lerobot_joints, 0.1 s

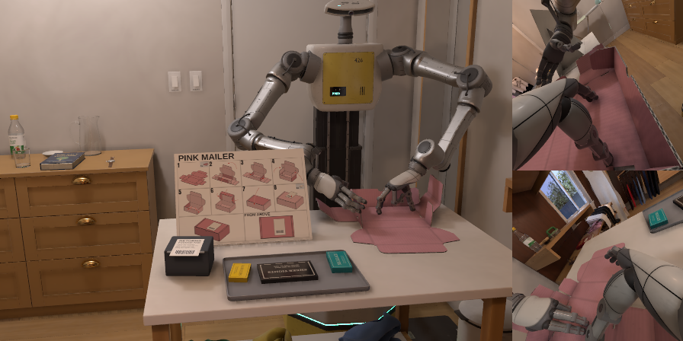R joints 31 41 -45 93 85 -24 46, 657 -81 101, -14 92 -37, 98 8 -15, 104, tips 6 -39 115, 25 142 112, 6 142 113, -11 144 108. L joints 75 42 -120 86 -4 9 76, 585 74 15, 2 -2 -100, -19 98 -3, 104, tips 9 11 133, 25 -113 134, 8 -118 134, -10 -43 72. Torso joints 805. Base. Camera 2360 -525 633, -97 6 -25, 6 100 -2
{"right_j1.pos": 30.7, "right_j2.pos": 40.9, "right_j3.pos": -45.3, "right_j4.pos": 93.3, "right_j5.pos": 84.8, "right_j6.pos": -24.4, "right_j7.pos": 46.1, "right_grip.pos": 100, "right_thumb_x.pos": 5.7, "right_thumb_y.pos": -38.9, "right_thumb_z.pos": 115.2, "right_index_x.pos": 24.6, "right_index_y.pos": 142.3, "right_index_z.pos": 111.9, "right_middle_x.pos": 6.2, "right_middle_y.pos": 142.5, "right_middle_z.pos": 112.6, "right_ring_x.pos": -11.3, "right_ring_y.pos": 143.5, "right_ring_z.pos": 108.5, "left_j1.pos": 74.5, "left_j2.pos": 41.9, "left_j3.pos": -120.3, "left_j4.pos": 86.0, "left_j5.pos": -4.2, "left_j6.pos": 9.2, "left_j7.pos": 76.4, "left_grip.pos": 100, "left_thumb_x.pos": 8.6, "left_thumb_y.pos": 11.5, "left_thumb_z.pos": 132.6, "left_index_x.pos": 25.5, "left_index_y.pos": -112.5, "left_index_z.pos": 134.5, "left_middle_x.pos": 7.6, "left_middle_y.pos": -118.3, "left_middle_z.pos": 134.3, "left_ring_x.pos": -10.5, "left_ring_y.pos": -43.3, "left_ring_z.pos": 71.5, "t1.pos": 805.1, "forward.pos": 0.0, "left.pos": 0.0, "turn_left.pos": 0.0}

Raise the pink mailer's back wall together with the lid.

{"right_j1.pos": 28.5, "right_j2.pos": 39.1, "right_j3.pos": -44.5, "right_j4.pos": 93.4, "right_j5.pos": 76.4, "right_j6.pos": -22.2, "right_j7.pos": 60.3, "right_grip.pos": 100, "right_thumb_x.pos": 5.7, "right_thumb_y.pos": -39.6, "right_thumb_z.pos": 114.7, "right_index_x.pos": 24.1, "right_index_y.pos": 141.6, "right_index_z.pos": 112.2, "right_middle_x.pos": 6.1, "right_middle_y.pos": 142.6, "right_middle_z.pos": 112.5, "right_ring_x.pos": -11.2, "right_ring_y.pos": 143.7, "right_ring_z.pos": 108.4, "left_j1.pos": 75.0, "left_j2.pos": 40.6, "left_j3.pos": -121.9, "left_j4.pos": 84.8, "left_j5.pos": -3.8, "left_j6.pos": 9.8, "left_j7.pos": 76.9, "left_grip.pos": 100, "left_thumb_x.pos": 8.8, "left_thumb_y.pos": 10.6, "left_thumb_z.pos": 133.2, "left_index_x.pos": 25.5, "left_index_y.pos": -112.6, "left_index_z.pos": 134.4, "left_middle_x.pos": 6.6, "left_middle_y.pos": -113.9, "left_middle_z.pos": 136.3, "left_ring_x.pos": -10.3, "left_ring_y.pos": -43.2, "left_ring_z.pos": 71.6, "t1.pos": 804.4, "forward.pos": 0.0, "left.pos": 0.0, "turn_left.pos": 0.0}
